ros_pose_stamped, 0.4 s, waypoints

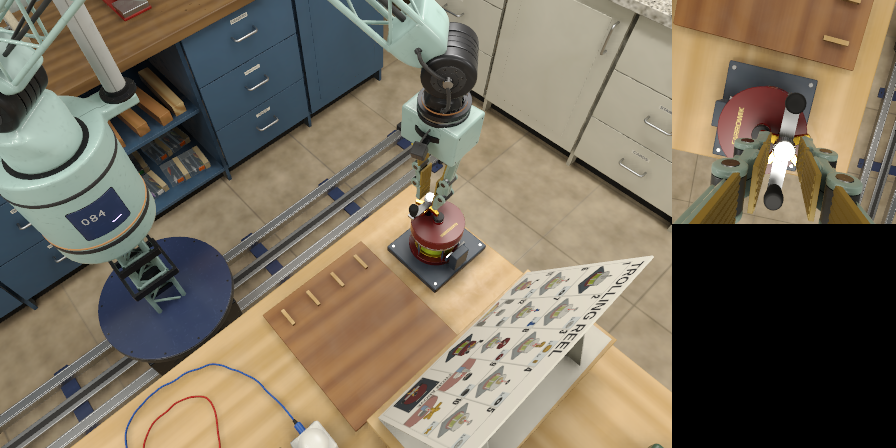R 709 551 188, 0 0 -100, -100 -8 0, 29. Camera 1101 30 1056, -45 31 -83, 65 75 -7
pose: {position: {x: 0.7091, y: 0.5513, z: 0.1885}, orientation: {x: -0.735, y: 0.678, z: 0.002, w: 0.000}}
gripper: {position: 0.0294}

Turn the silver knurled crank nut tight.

pose: {position: {x: 0.7090, y: 0.5513, z: 0.1884}, orientation: {x: -0.918, y: 0.396, z: 0.002, w: 0.000}}
